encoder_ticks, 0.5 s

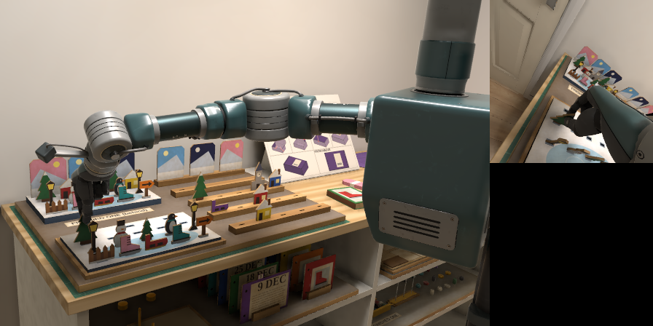R joints 86 -9 -95 55 -130 85 -88, 662 148 895, 3 -2 -100, 91 -42 4, 0, tips 16 40 124, 17 55 125, 7 45 63, -10 43 56, -22 42 51. Torso joints 639. Base. Camera -88 752 1280, 51 -82 -27, -84 -54 6
3031,1950,972,2672,568,3017,1046,0,16,40,124,17,55,125,7,45,63,-10,43,56,-22,42,51,639,0,0,2048

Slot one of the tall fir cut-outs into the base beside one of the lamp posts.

3030,1951,976,2677,562,3021,1048,0,16,38,124,17,57,125,7,45,63,-10,44,55,-22,42,51,637,0,0,2048
